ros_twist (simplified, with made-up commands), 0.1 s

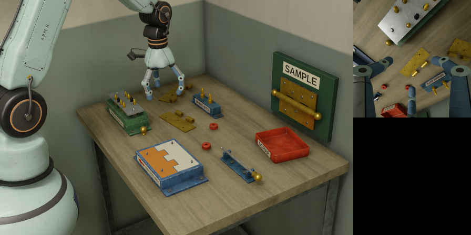R 433 141 120, 0 0 -100, 95 30 0, 91, tips 0 -54 147, 47 27 147, -47 27 146. Base. Camera -117 -1009 728, 40 78 -49, 87 -49 -6

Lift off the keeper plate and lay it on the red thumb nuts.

twist: {linear: {x: -0.153, y: 0.184, z: 0.000}, angular: {x: 0.02, y: 0.02, z: -0.64}}
gripper: {position: 0.092}
thumb: {thumb_x: 0.000, thumb_y: 0.000, thumb_z: 0.000}
index: {index_x: 0.000, index_y: 0.000, index_z: 0.000}
middle: {middle_x: 0.000, middle_y: 0.000, middle_z: 0.000}
cmd_vel: {linear: {x: 0.000, y: 0.000}, angular: {z: 0.00}}
